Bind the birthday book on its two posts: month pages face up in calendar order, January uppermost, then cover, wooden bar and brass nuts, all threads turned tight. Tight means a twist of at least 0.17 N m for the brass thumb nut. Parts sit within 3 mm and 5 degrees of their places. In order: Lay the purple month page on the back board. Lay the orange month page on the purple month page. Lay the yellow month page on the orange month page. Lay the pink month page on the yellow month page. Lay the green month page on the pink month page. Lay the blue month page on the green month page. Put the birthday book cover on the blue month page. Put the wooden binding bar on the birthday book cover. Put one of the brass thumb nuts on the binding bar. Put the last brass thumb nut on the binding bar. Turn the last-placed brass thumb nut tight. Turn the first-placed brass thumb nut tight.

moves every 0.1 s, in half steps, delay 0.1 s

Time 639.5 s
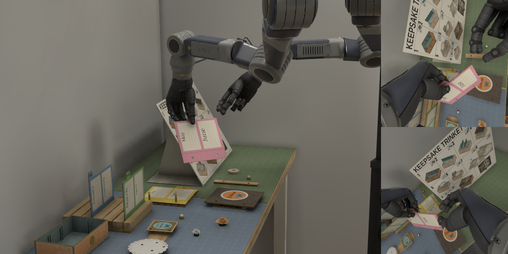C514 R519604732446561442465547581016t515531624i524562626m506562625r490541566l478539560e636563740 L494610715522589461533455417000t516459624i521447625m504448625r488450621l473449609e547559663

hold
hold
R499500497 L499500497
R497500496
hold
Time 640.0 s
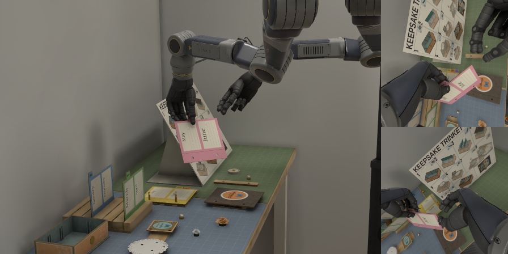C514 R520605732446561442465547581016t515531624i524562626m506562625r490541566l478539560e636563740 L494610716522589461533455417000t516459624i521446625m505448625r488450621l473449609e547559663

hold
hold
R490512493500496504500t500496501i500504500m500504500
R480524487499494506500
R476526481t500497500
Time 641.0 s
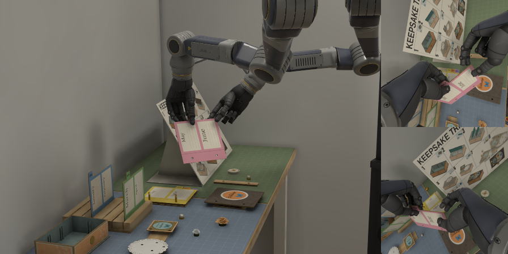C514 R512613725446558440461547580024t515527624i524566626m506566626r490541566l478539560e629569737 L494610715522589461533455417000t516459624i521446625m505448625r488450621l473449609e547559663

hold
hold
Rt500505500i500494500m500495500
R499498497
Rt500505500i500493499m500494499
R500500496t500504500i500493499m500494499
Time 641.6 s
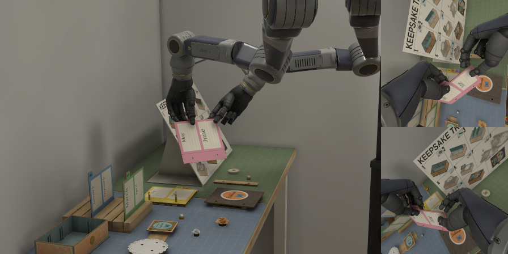C514 R512613725446558440462547580014t515532624i524560626m506561625r490541566l478539560e629569737 L494610715522589461533455417000t516459624i521446625m505448625r488450621l473449609e547559663

Rt500504500i500494500m500495500
Rt500504500i500495500m500496500
Rt500504500i500495500m500496500
Rt500504500m500495500
Rt500505500m500496500
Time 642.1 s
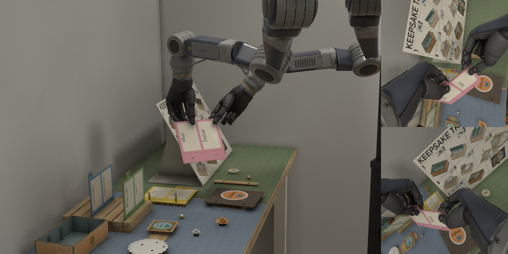C514 R512613725446558440462547580000t515537625i524552626m506553625r490541566l478539560e629569737 L494610716522589461533455417000t516459624i521446625m505448625r488450621l473449609e547559663

Rt500504499i499498499m500500499
Rt501511495i498494497m500497497r500500498l501501498
Rt502518492i497491496m499493495r500500497
Rt502518492i497490496m499492496l501500497
R500498496t502517493r500500497l501500497
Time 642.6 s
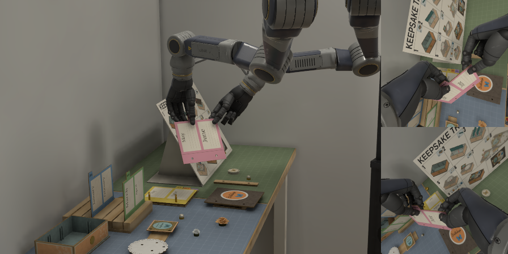C514 R512613725446558440462547580000t515540623i524551625m505552624r490541563l479539557e629569737 L494610716522589461533455417000t516459624i521446625m505448625r488450621l473449609e547559663

Rr500500497
Rr500500497l500500498
Rr500500497l500500498
hold
Rr500501497l500501498 Lt500491497i500506498m500502499
L499496497t500499500i500501500m500501500r500501500
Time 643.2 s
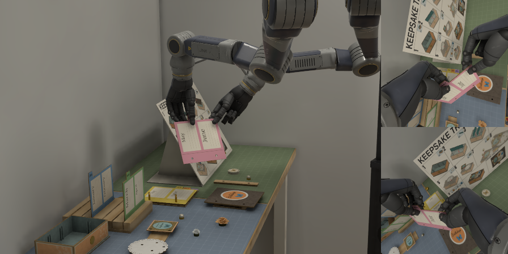C514 R512613725446558440462547580000t515540623i524551625m505552624r490540559l479540554e629569737 L494610715522589461533455417000t516459624i521446625m505448625r488450621l473449609e547559663

L498494499t500501500i500498500m500498500r500498500l500498500
Rr500501499l500501499 L498492499t500502500i500497500m500497500r500496500l500497500
L496484503t500503500i500496500m500496500r500495500l500495500
L494470508t500505500i500495500m500493500r500492500l500491500
R497504494496504500500r500501499l500501499 L487462504502496501500r500493500l500491500
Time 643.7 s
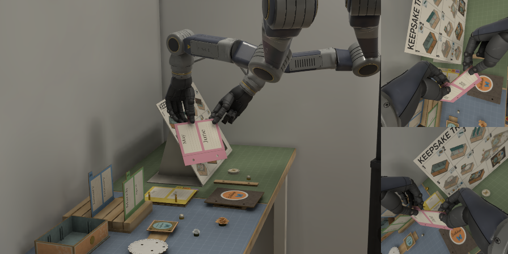C514 R512613725446558440462547580000t515540623i524551625m505552624r490542557l478541552e629569737 L493608717522589461533455417005t516463625i521442625m505444625r488445621l473445609e546557664

R488516489483514498500 L478462495505490503500t499503500
R482522484475520496500 L468474474508484506500
R481524481475522496500 L461492450511478510500
R481524481475522496500 L457506435512472511500t500501500e519534481
R482524482475522496500 L456510429513470514500r500499500e520534479
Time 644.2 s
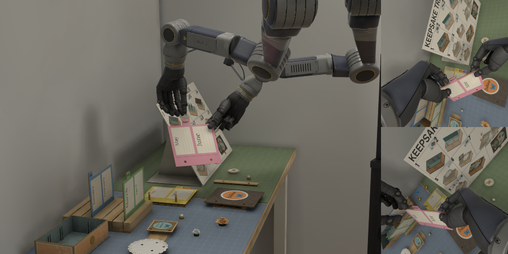C514 R507618722438549439475562574000t515540623i524551625m505552624r490543556l478542551e624576731 L485602711522593470548463420012t515466625i521439625m505439625r488439621l473437609e548561662

R482524482475522496500 L454510429513470514500
R482524484475522496500 L454510429513470514500
R480524483475522496500 L454510429513470514500
R480524483474522498500e479514484 L454510429513472514500
R482524482474522498500 L456510429515472515500e508526475
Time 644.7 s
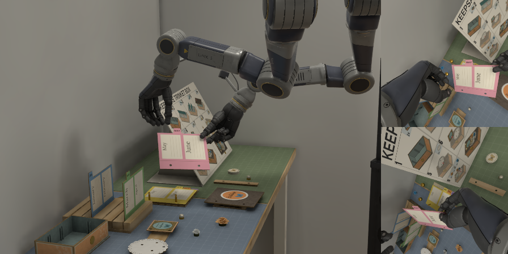C514 R501625718427536442492579560000t515540623i524551625m505552624r490543556l478542551e619581725 L472605692515598489573481434013t515467625i521439625m505439625r488438621l473437609e551571654

R482524482475522496500 L456512429515470515500e508524475
R482524482475522496500 L457512428514470512500e504524475
R482522484475520496500 L457512428514470512500e501522476
R482522484475520496500 L456514429513470514500
R483520484477520497500 L456520432513470514500
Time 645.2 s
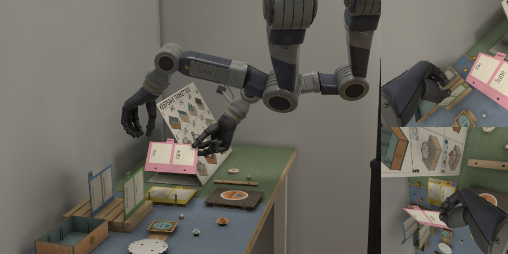C514 R495632713416525452507593537000t515540623i524551625m505552624r490543556l478542551e613585720 L457609672502600507591501459013t515467625i521439625m505439625r488438621l473437609e553578647

R486520484479518496500 L466542444511476513500
R487522486483516498500 L479572467507486508500
R490528488485512499500 L492570485503494504500e506516476
R495534493489508499500 L499536493
R497528496496504500500
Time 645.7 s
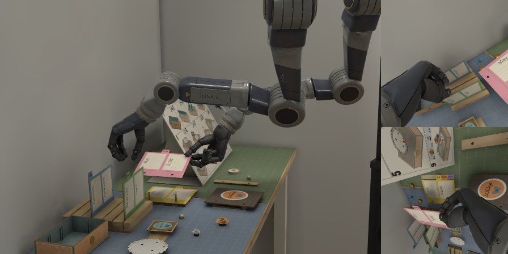C514 R491638711411520459512597521000t515540623i524551625m505552624r490543556l478542551e609586717 L451623664495599512595509471013t515467625i521439625m505439625r488438621l473437609e555583639

R501514498498502499500 L503498499500500500500
R503502499 L503498499
L503498499
hold
hold
